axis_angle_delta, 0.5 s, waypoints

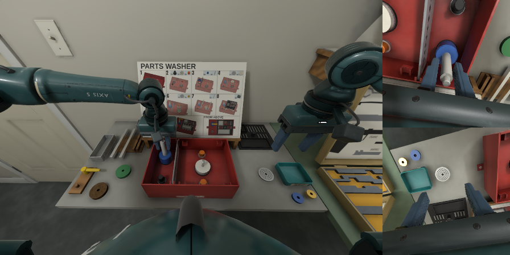R 340 -271 204, 1 -1 -100, 1 100 -1, 64. L 416 101 115, 0 0 -100, 2 100 0, 26. Base. Head 0 42. Camera 113 0 479, 74 0 -67, 0 -100 0

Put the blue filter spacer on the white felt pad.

right position: 0.0 0.0 0.0; gripper: 5.8
left position: 0.0 0.0 0.0; rotation: 0.85 0.52 -0.13 0.1; gripper: 2.8
base: 0.0 0.0 0.0
